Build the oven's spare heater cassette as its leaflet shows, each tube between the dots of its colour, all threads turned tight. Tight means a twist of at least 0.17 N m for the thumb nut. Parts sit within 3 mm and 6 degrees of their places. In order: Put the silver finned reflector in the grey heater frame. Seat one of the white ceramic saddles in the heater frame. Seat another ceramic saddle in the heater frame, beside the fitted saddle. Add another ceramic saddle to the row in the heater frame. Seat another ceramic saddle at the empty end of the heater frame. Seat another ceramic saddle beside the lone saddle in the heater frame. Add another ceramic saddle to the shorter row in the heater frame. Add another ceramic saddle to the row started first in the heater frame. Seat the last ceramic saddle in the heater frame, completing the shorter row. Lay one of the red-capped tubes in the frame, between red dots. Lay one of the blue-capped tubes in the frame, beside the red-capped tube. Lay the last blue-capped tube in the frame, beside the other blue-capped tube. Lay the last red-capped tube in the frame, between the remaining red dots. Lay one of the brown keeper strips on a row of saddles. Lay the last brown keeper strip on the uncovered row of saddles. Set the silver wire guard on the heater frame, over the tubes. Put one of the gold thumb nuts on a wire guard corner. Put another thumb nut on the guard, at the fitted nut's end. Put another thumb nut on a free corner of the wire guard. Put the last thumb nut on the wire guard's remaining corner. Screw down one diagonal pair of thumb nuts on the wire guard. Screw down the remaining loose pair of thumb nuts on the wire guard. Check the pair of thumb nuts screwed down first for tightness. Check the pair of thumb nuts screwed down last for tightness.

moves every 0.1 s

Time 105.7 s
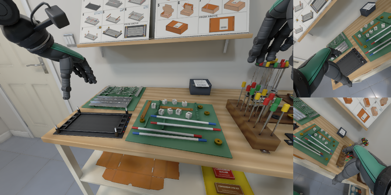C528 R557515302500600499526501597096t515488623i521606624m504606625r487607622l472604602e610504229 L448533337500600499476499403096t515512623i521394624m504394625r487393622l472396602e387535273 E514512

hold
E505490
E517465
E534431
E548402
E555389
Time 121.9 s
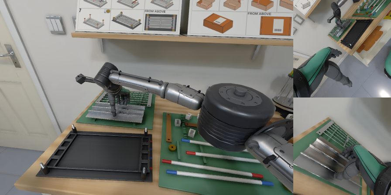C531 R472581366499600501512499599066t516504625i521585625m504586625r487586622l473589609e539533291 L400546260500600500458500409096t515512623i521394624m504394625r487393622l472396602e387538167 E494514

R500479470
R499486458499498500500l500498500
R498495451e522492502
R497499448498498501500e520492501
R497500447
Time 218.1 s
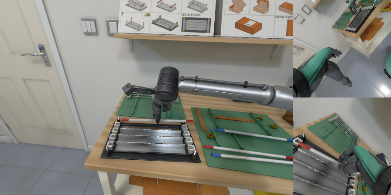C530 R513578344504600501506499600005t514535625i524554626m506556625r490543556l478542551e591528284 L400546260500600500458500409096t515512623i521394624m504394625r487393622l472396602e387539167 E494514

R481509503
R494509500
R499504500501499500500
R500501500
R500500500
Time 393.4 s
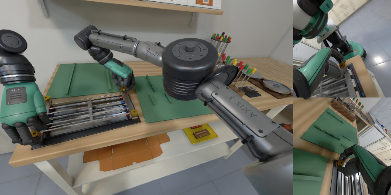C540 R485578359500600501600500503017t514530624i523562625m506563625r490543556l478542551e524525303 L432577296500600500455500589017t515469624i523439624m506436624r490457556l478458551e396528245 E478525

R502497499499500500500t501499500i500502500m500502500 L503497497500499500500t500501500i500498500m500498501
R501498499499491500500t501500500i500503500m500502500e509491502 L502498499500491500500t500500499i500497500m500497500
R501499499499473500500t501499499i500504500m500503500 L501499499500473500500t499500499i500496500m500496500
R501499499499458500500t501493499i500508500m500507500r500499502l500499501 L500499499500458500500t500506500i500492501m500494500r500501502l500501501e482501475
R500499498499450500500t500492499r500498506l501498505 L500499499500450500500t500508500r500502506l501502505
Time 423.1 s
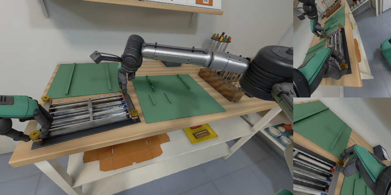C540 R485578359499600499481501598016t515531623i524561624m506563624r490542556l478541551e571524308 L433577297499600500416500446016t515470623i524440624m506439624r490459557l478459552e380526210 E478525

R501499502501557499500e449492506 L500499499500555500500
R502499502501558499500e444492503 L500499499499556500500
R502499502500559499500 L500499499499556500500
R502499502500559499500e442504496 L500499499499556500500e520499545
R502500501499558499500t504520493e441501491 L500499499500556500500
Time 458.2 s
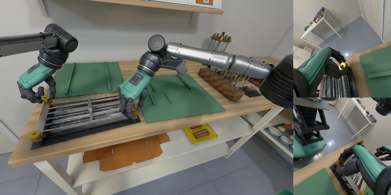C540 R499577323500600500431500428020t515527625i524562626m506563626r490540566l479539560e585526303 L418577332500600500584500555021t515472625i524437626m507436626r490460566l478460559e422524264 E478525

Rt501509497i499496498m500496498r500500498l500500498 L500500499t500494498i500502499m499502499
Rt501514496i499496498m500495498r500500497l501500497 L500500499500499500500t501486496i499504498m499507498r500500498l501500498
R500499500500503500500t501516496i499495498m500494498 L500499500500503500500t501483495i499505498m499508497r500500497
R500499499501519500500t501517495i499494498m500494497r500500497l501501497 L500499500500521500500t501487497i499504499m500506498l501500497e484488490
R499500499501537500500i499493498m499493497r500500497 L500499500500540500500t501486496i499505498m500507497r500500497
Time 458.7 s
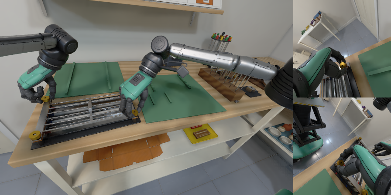C540 R499577323500600500419501441017t515530624i523561625m507562625r490540562l479540556e588526302 L418577332500600500592500539017t515470624i523439625m506438625r490460563l479460557e420523262 E478525

R499500499501548500500t501517495i499492498m499492497l501500498 L500499500500551500500t501487496r500500497l501500498
R499500500500550500500r500500497l500500498 L500499500500552500500t500485495i499506498m500508497l500500498e462486470
R499500500500549500500t502520494i499492498m500491497l500500498 L500499500500552500500t500483495i499507498m500509497r500500497l500500498
R500500500500548500500t502521493i499492497m500490496r500501497l500500498 L500499500500551500500t500480494i499508498m500510496l500500498
R500500500500547500500l500501498 L500499500500549499500r500499497l500499498e468498466
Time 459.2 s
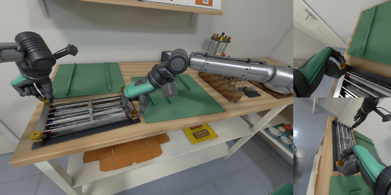C540 R499577323500600500403500522016t515530624i524560625m506562625r490541558l479540553e601525293 L419577333499600500587500450016t516469624i523440625m507438625r490460559l479460554e401517248 E478525

R500501500500547500500r500501498l500501498 L500499500500548499500l500499498
R500500500501547500500 L501499500500549499500r500499498l500499498
R500500501501549500500e486488509 L501500500500551500500e477510470
R500500501501549500500r499501499l500501499 L501500501500551500500t500482494r500499498l500499499
R500500501501548500500 L501499500500550499500i499506498l500499499
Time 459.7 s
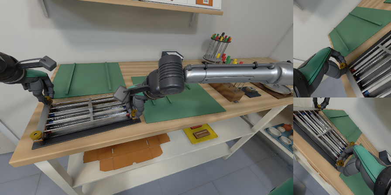C540 R499577323499600500451500587016t514530624i524560624m506562625r490542557l478541551e598520295 L419577333499600499517499401016t515470624i523440625m507438625r490459557l478459551e389520233 E478525

R500500501500546499500e462484519 L501499500500548499500t501481493i499507497r499499499e491513487
R501500501500545499500r500502499 L500500500501546499500r499498499
R501500501500545499500 L501499501501547500500i499506498
R501500501500547499500e452489515 L501499501500549500500t501480493e506526517
R501500501500549499500 L501500501500552500500
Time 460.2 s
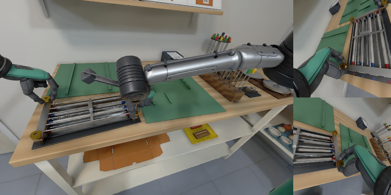C540 R499578323499600500530500596016t514530624i524560624m506562625r490543556l478542551e578514304 L419577333500600500437500422016t516471624i523441624m507439625r490457556l478458551e388529233 E478525

R501500500500550499500e452486507 L501500500500553500500
R501500500500550499500t504520493e454472498 L501500500500553500500
R501499500500548499500e456468492 L501500500499552500500
R501499500501544499500e463478492 L501500501499548500500
R501499501501534500500t503517495i498493498m499490496e476489495 L502500501499537501500t498483494i499505498m499508496
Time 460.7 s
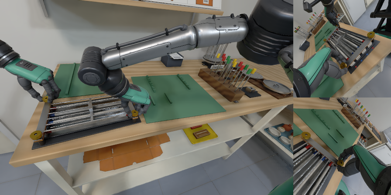C540 R499578323500600500591499542016t516531624i524561625m506562625r490543556l478542551e556502303 L419577332501600501400501499016t517470624i524440625m507439625r490457556l478458551e403534252 E478525

R501499501500523500500t502513496i498495498m499493497e485495497 L502499500499525501500t498487497i499504499m499505498
R501499501500511500500t500504499i500498500m500498499 Lt499496499i500501499m500502499
R501498501t500499500i501500500m501501500 L502498500499504501500t499501500i499500500m501500500
Ri501501500m501502500 Lt499501500i500499500m501498500
R501499500500497500500t500499500i500502500m500502500 L502499500499497501500t499501500i500498500m500498500
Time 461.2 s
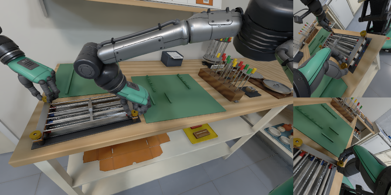C540 R499577323500600500596499529020t515527624i525561625m507563625r490543556l478542551e552501302 L419577332501600501401501514020t518473625i523438625m507438625r490457556l478458551e412533259 E478525

R501500500499484500500t500499500i500503500m500503500 L501499500499484501500t499501499i500498500m500497500
R500499500499469500500t500496499i500507500m500506500r500499501l500499501e515492496 L501499500500470501500t498504499i500494500m500493500r500501501l500501501
R500499499500460500500t500493499i500509500m500508500r500499502 L500498499500461500500t497507499i500491500m500491500r500501502
R500499499500453500500t499492499i499508500r500498506l501498505 L500498499500453500500r500502506l501502505e459498455
R500499499499449500500t500496500r500499504l501499504 L500499499501448500500t498502501i500495501r500501504l501501503
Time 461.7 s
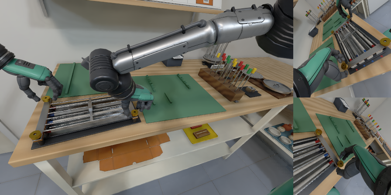C540 R499577323500600500560500580037t515520624i524571625m507572625r490542559l478540554e561498301 L419576333499600499412499453037t516481624i524429625m507428625r490459559l478460554e396533245 E478525

R501500500499447500500r500498507l501498504e546500492 L501499499501446500500r500502507l501501506
R500500499500448501500t500502501l500499505 L501500500501447499500r500501505
R500500499500450501500r500499505e554521493 L500499500501449499500t500499500i500499500r500501505l501501504e489481477
R500500499499451500500r500500502 L500500500501452500500r500500502l500500502
R501500500499452500500r500500501 L500499501501452500500l500500501
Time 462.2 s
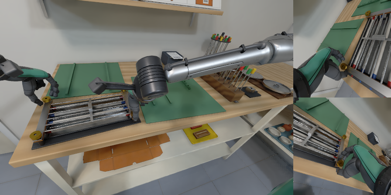C540 R499577323501600500474501596036t515521624i524572625m507572625r490540566l478539559e586505297 L419577333500600500482500402037t515479625i524427626m507428625r490460566l479461559e386526230 E478525

R500500500499452500500 L500500501500452500500
R500500500500453501500 L499499500500452500500e510485514
R500500500499455501500l501500500 L499499500500454500500
R500500500499456501500 L499499500501455500500
R500499500499456501500 L499500501500455500500e521490528
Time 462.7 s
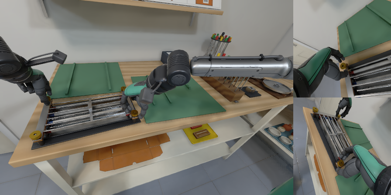C540 R499577323501600501412500547036t515521624i524572625m507572625r490540566l479539559e601516291 L419576333501600501559500420037t515479625i524427626m507428625r490460566l478461559e391520236 E478525

R500499500499456501500e501523506 L498500501499455500500
R500499501499454500500 L499499500499453500500
R501500500498450500500e485521516 L499500499499450501500
R500499500499447501500 L500500499499447500500
R500500499499446501500 L500500499499445500500
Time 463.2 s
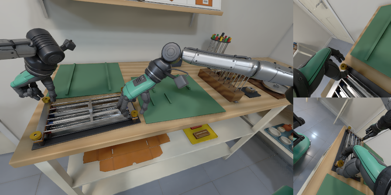C540 R499577323500600500407500464036t515521625i524572625m507572625r490540566l479539559e596526297 L418577333500600501600500493037t515479625i524427626m507428625r490460566l478461559e405519252 E478525

R499500500500452501500t500503500i500497500m500497500e466502520 L501502498499452500500t500499500i500501500e536510529
R499500500500466500500t500506499i500499500m500498499 L501502498499466500500t501493499i500503499m499502500e528503519
R500500500500481500500t500502500i500500501m500499500 L500500498499481500500t500498500i500502500m499501501
R501500499500491500500t500502499i500500501m500499500 L500499499500492500500t500496499i500502500m500501500
Rt501508498i500496499m500496499r500500498l500501498 L500500499500497500500t500491498i500505499m500504499r500500498l501500498
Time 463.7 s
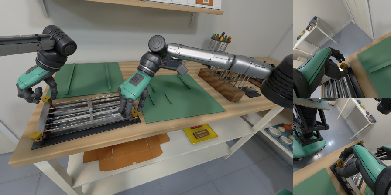C540 R499577323499600500431500427031t515525624i524571626m507570625r490540566l479539559e586526303 L418577332500600501593500536031t515475624i524429625m506429625r490460566l478461559e417521261 E478525

R500500500t500500501i500499499m500500501r500500501l500501500 Lt500499500i500501500m500501500r500500501l501500500
Rt500505499i500497499m500498499r500500499l500500499 Lt500496500i500502500m500503500r500500499
Rt499496501i500501501m500501501r500500501l500500501 Lt500504501i500499501m500499501r500500501
Ll500500501
Lm500499500
Rt500501500i500498500m500498500 Lt500498500i500503500m500502500
Rt500505500i500494500m500493500 L500499500500497500500t500495500i500506500m500508500
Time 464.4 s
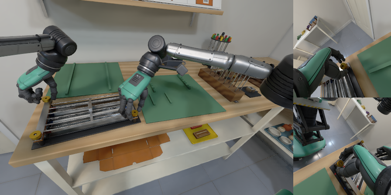C540 R499577323500600500431500427030t515524624i524569626m507569625r490540566l479539559e585526303 L418577332500600500593500537029t515475624i524432626m506431625r490460566l479461560e417521261 E478525

Rm500495500 L500499500500494500500m500510500e506498502
Rt500505500i500495500m500495500 L500499500500493500500t500501500i500506500m500505500
Rt500499500i500494500m500495500 L499499500500493500500t500499500i500501500
Rt501507498i500497499m500497499r500500499 L500499500500495500500t501491498i500504499m500503498r500500499l500500499
Rt501515496i499494498m499494497r500500497l500500498 Lt502482495i499506497m500507496r500500497l500500497
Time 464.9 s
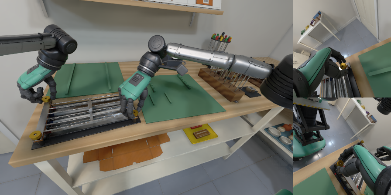C540 R499577323500600500431500427019t515528624i524561626m507562626r490540566l479539559e585526303 L418577332500600500588500547020t515473625i524438625m506437626r490460566l479461560e420522263 E478525

Rt502523492i498492496m499492495l501500497 Lt502477493i499509497m499510496l501500497
R500500499500502500500t502521493r500500497 L499499499500502500500t502485496i499505498m499507497r500500497
R499499499500520499500t502518494i499492497m500492497r500500497l501501498 L499499499500520500500t502487496r500500497l501499498
R499499499500540499500t502515496i499493498m500493498r500500497l501500498 L499499500500541500500t502486496m500507497l501500498
R499500499501553500500t501513496m500494498r500500497l500500498e536495478 L500499500500554500500t501484495i499505498m501508497r500500497l500500498e461483470
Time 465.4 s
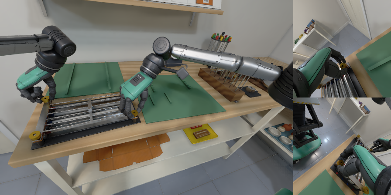C540 R499577323501600500414501449016t515531624i524561625m506562625r490540561l479540556e591526300 L418577332500600500598500521016t516471624i524440624m505438625r490460561l479460556e414519258 E478525

R499500499501555500500t501515496m500493498r500500497l500500498 L500499500500557500500t500481494i499506498m501509496r500500497l500500498
R499500499501552501500t502517495i499492498m500492497l500500498 L500499500500555500500t500480493i499507498m500509496l500500498
R499500500500549501500t503519494i499491498m500491497r500501498l500501498 L500499500500551500500r500499497l500499498e467497466
R500500500500547500500t503521493i498491497m500491496r500501498l500501498 L500499500500549500500l500499498
R500501500501547500500 L500499500500548500500
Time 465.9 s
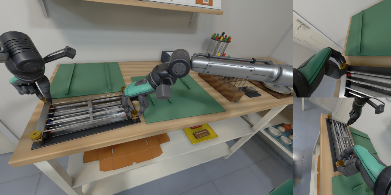C540 R499577323500600499407500536016t514530624i524561625m506562625r490541558l479541552e602523292 L418577333500600499575500434016t516470624i524440625m506439625r490460557l478460552e396516242 E478525

R500501500501547500500r499501499 L500499500500548499500e477507470
R500500501501548500500t504520493l500501499 L501499500500550499500t499481494r500499499l500499499
R500500501500550499500 L501499500501551499500
R500500501501549499500r500502499 L501499500501550499500
R500500501501547499500 L501499500501548500500r499498499
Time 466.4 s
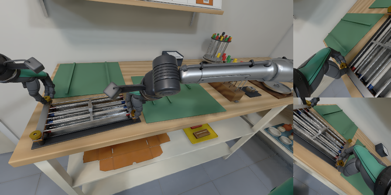C540 R499577323499600500465500594016t514531624i523561625m506562625r490542557l478542551e594518297 L419577332500600499497499400016t515470624i524440625m505438625r490459556l478458551e387522230 E478525

R500500501501545499500 L501499501500547500500
R501500501500546499500e453484516 L501499501500547500500e503526512
R501500501500547499500 L501499501500548500500
R501500501500550499500e450488510 L500500500500552500500
R501500500500553498500e447478503 L500500500500555500500
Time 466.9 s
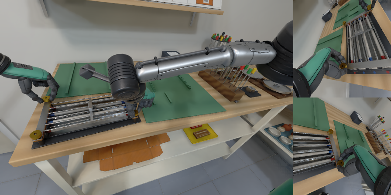C540 R499577323499600500545501589016t514531624i523561625m506562625r490543556l478542551e572512305 L419577332500600500423499436016t516470624i524441625m505439625r490457556l478458551e390533237 E478525

R501500500500553498500e448469495 L501500500500554500500
R501499500500550498500e455472491 L500500500499552500500t498481494m500507497
R501499500500540499500t503517495i499491497m499492497e471483493 L501500500499542501500t497484495i498505498
R501499501500527500500t502515496i499492498e483492496 L502500500499529501500t497487496m500506498
R501499500500515500500t501507498i499497499m500497499 L502499500499515501500t499494498i499502499m500503499
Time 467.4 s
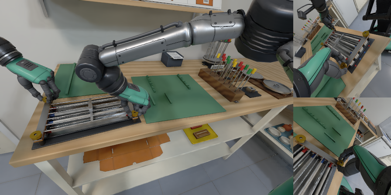C540 R499578323500600500594500534016t515531624i524561625m506562625r490543556l478542551e553501303 L419577332501600501400501509016t516470624i524439625m505439625r490457556l478458551e410533257 E478525

R501498500t500500499i499501500m501500500 L501498500499506501500t501500500i501500500m500499500
R501498500500500500500t500499500i500502500m501501500 L501498501t500501500i501499500
R500498501500498500500t500499500i500502500m500502500 L501498500499499501500t500501500i500498500m500498500
R500499500500488500500t500499500i500502500m500503500e504494497 L501499500500488501500t499502500i500498500m500498500
R500499500500474500500t500498500i500504500m500504500 L501499500500474501500t499503500i500496500m500496500
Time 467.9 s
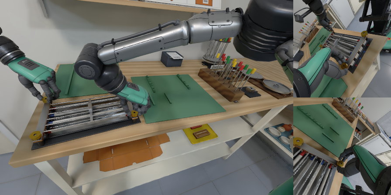C540 R499577323500600500594500534022t515527624i524564625m506564625r490543556l478542551e552500302 L419577333500600500400500508022t517474625i524437625m505437625r490457556l478458551e410533258 E478525

R500499499500463500500t500492500i500509500m500509500r500498503l501498502 L500499499500463500500t499507499i500491500m500491500r500502504l501502502
R500499499500455500500t500492500r500498506l500499503e529493495 L500498499500455500500t499508499r500501504l501503503
R501499500500449500500t500495500r500499505l501498506 L501498499500449500500t499504500i499494501r500502507l501502506
R501500500499447500500r500499503l500499505 L501499499501446500500m501498500l500501503
R500500499499448500500t500501500r500500502l500499502e549505492 L500499500501446500500i500499500r500500504l500500502
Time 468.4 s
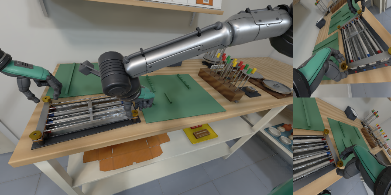C540 R499577323500600500548500587038t515520624i524572625m506573625r490541561l479540555e569498299 L419576333500600499418499442038t515481624i524428625m505428625r490459561l479461555e390533237 E478525

R500500499500449500500r500500502l500500502e552518493 L500499500501448499500t500499500r500500502l500500502
R500499499500451500500r500501503 L500499500501451499500r500500502
R500500500499452500500r500500502 L501500500501452500500i500499500m500499500r500500502
R500500500499451501500r500500502l500500502 L500499500501451500500r500500502l501500502e503483502
R500501499499451501500e540532487 L500499500500450500500
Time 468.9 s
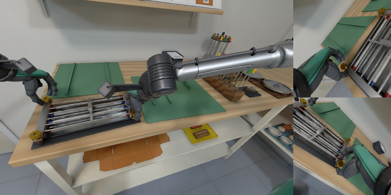C540 R499577323501600500454501589037t515521624i524573625m506573625r490541565l478540558e593509294 L419576333500600500503500400037t515479624i524427625m506427625r490459565l478461558e386526230 E478525

R501500499499452501500r500499501 L499499501500451500500
R501500501499454500500r500499501l501500500 L499500501500453500500
R500500501499455501500 L498500500500454500500
R499500500499455501500e502517504 L498500500500455500500e522493529
R500499500499454501500 L499500500499454500500
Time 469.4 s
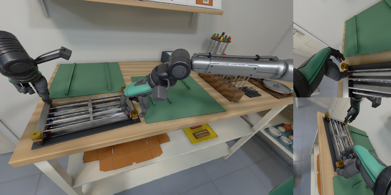C540 R499577323501600501404500527037t515521624i524573625m506573625r490540566l479539559e602520292 L418576333501600501576500435038t515479624i524427625m506427625r490459566l479461559e394522242 E478525

R501499500499451500500e485518515 L500499500499450501500
R500499500499448500500 L500500499499447500500
R500500500499446500500 L500500499499446500500e540504535
R499500500499450501500t500504500i500497500m500496500 L500502498498451500500t500496500i500504500m500504500e540499529
R499500499499464501500t501505500i500498500m500498500 L501501498499465500500i500501500m500501500e532493520
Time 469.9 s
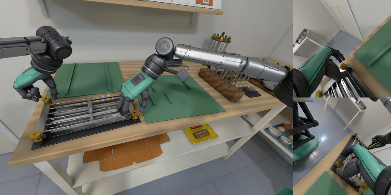C540 R499577323500600500418500442036t515521624i524572625m506572625r490540566l479539559e590526301 L418576332500600500598500518037t515479624i524428625m506427625r490459566l479461559e412522258 E478525

R500501499500479500500t500501500i500499500m500499500 L501500498500479500500t500499500
R501500499501491500500t500502500i500499500m500499500 L500499499500490500500t500499500i500501500m500501500
Rt500508498i500495499m500495499r500500498l500500499 Lt500492498i499505499m500505499r500500498l500500499
Rt500500501i500499500m500499500r500501500l500499500 Lt500499500i500502500m500502500r500501500l500500501
Rt500499500r500500501 Lt500495499i500502500m500502500r500500499l500500499
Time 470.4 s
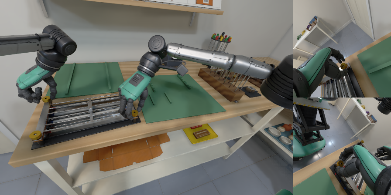C540 R499577323500600500431500428026t515527624i524568625m506568625r490540565l479539559e586526303 L418577332500600500593500537026t515473623i523432625m506432624r490459565l479461559e418521261 E478525

Rt500497501r500500501l500500501 Lt500503501i500499501m500499501r500500501l500500501
hold
hold
Rt500503500i500499500m500499500 L500500499500493500500t500499500i500502500m500502500
R499500500t500507500i500493500m500493500 L500500499500487500500t500495500i500506500m500505500
Ri500490500m500489500 L500500499500484500500m500505500
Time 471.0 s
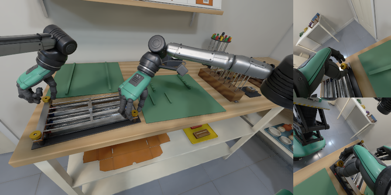C540 R499577323500600500431500428027t515526625i524568625m506568625r490540566l479539560e586526303 L418577332500600500589500545026t515474624i523433626m506433625r490459566l478461560e419522262 E478525

Rt500502499i500498500m500499500 L500500500500485500500t500495500i500506500m500505500
R500499500t500507498m500502499r500500499l500500499 L499500499500490500500t500501500i500505500m500505500
Rt501514496i499500499m500500498r500500497l500500497 L500500499500496500500t500499500i500501500m500501500
Rt502521493i499494497m500494496l501500497 Lt501491498i500503499m500503499r500500499l501500499
R499499499500503500500t502521493m500493497r500500497 L500500500500503500500t502481495i499506497m499506497r500500497l501500497
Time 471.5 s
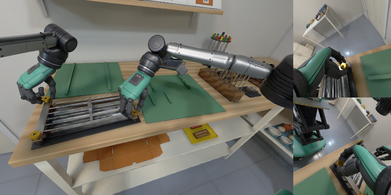C540 R499577323500600501431500428018t515530624i523563625m506563623r490540564l479539557e585526303 L418577332500600500582500558019t515472625i523439626m506437626r490459566l478461560e423524264 E478525

R499499498500519500500t502521493i499492498m500494498r500500497l501501498e514496492 L500500500500521500500t502477493i499509497m499509496e484488490
R499499497500537500500l501500498 L499499500500540500500t502480493r500500497
R499499497500548500500r500500497l500500498 L499499499500551500500t502480493i498509497m500511495r500500497l501499497
R499500498500550500500r500500497l500500498e530495479 L499499499500553500500t501480493i498509497e461485470
R498500499500550500500m499494498l500500498 L499499500500553500500t500480493m500510496r500500497
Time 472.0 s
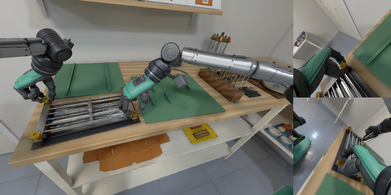C540 R499578323501600500402501480017t514531624i523563625m507563623r490540560l479540554e597525296 L418577333500600500600500496015t517469624i523440625m506438625r490460561l479460555e409518255 E478525

R498500499501549500500t504520493r500501497l500501498 L500499500500552500500t499480493r500500497l500500498
R498500499501548501500 L500499499500550500500e467498465
R498500499501547501500 L500499499500549500500t498480493r500499497l500500498
R499500500501547500500t504520493r499501499l500501499 L500499500500550500500
R499500500501549500500e485486509 L500499500500552499500e476509469
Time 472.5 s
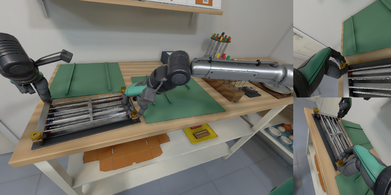C540 R499578323500600500415500552016t514531624i523563625m506562623r491541557l479541552e601521292 L418577333499600499567500425015t517469624i523440625m506438625r490459558l479460553e393518238 E478525

R499500501501549500500 L500499499500552499500r500499498l500499499
R499500501501548500500r500501499l500501499 L500499499501550499500
R499500501501546500500e461481518 L500500500501548499500
R499500501501545500500 L500499500500547500500m500511495r499498499l500499499
R499500501501545500500 L500499501500548500500
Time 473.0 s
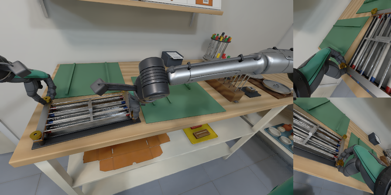C540 R499578323500600499488501599016t514531624i523563625m506562623r490542556l478542551e586513300 L419577332499600499476499403015t515469624i523440625m506437625r490458556l478459551e387524230 E478525

R500500502501547500500 L500500501500550500500
R500499502501549499500e450491512 L500500500500552499500
R500500502501551499500e453489508 L500500500500553499500
R500500501501550499500e455482501 L500500501500553500500
R501500501500548500500e457476494 L500500501500552500500
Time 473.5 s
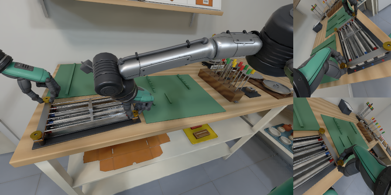C540 R499578323500600500567500574016t514531624i523563625m506562624r490542556l478542551e563507305 L419577332500600500409500459015t516469624i523441625m506438625r490457556l478458551e394533243 E478525

R501499502500545500500e463481493 L500500501499548500500t498482494i499508497m500509496
R501499501500536500500e475487494 L501500500499537501500t497484495i499506498m500508497
R501499501500524499500t503515496i499494498m500496499r500501500e483491495 L501500500500524501500t497489497i499504499m500505498
R501498501501512500500t501505499i500498500m500499500 L501498500500512501500t499496499i500501500m500502500
Rt500499500i500501500m500501500r500499500 Lt501500500i500499500m500499500
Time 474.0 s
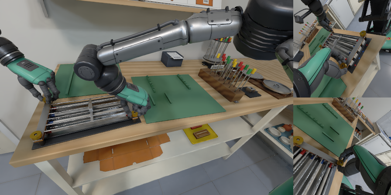C540 R499578323500600500595500531017t514531624i523563625m506562624r490543556l478542551e551500302 L419577332501600501401501513016t516470624i524440625m506438625r490457556l478458551e412533259 E478525

Rt500499500i500501500m500501500r500499500 L501498501499500501500t500501500i500499500m500499500
R501499501500497500500t500499500i500502500m500502500 L501499501499496501500t500501500i500498500m500498500
R501499501499484500500t500499500i500503500m500503500 L501499501500484501500t499501500i500497500m500497500
R501499500499470500500t501495499i500506500m500506500r500500501l500499501e514493496 L500499500500470501500t499504499i500493500m500494500r500501501l500501501
R500498499500461500500t501493499i500507500m500507500r500498503l500500503 L500498499500460500500t498508499i500490500m500492500r500501502
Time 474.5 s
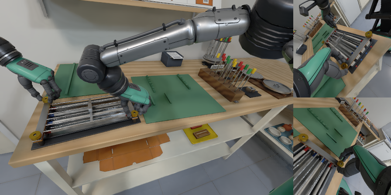C540 R499577323500600500587500549025t514526624i523567625m506566624r490542556l478542551e555499301 L419577332500600500400500493024t516474625i524436625m506434625r490457556l478459551e404533253 E478525

R500499499500454500500t501493500m500506501r500499506l500499504 L500499499500453500500r500502506l501502505
R500499500500448500500t500496500r500499504l501498506e539496494 L500499500501448500500t499503500i500495500m500496500r500501504l501501504
R501500500500447500500t500499501m501502501r500500503 L501499500501446500500i500498500r500502507l501502504
R500500499500448500500r500500502l500499502e551514495 L501498500501447500500l501501505
R500501499499451500500r500500502l500500502 L501499500501450499500r500501505
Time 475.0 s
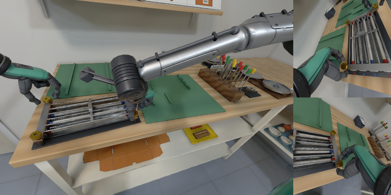C540 R499577323500600500517500599037t515520624i523572625m506572625r490540562l479540557e575499299 L419577333499600499443499418037t515479624i524428625m506427625r490460564l479461557e388530233 E478525

R500500500499453500500r500500502 L500500501501453499500r500500502e495479486
R500499500499453500500r500500502e550532490 L500500500501453500500r500500501
R500500499500453501500r500500502 L499499500501452500500
R501501500500453501500r500500502l501499501 L500499500501453500500
R501500500499454501500 L499499501500454500500
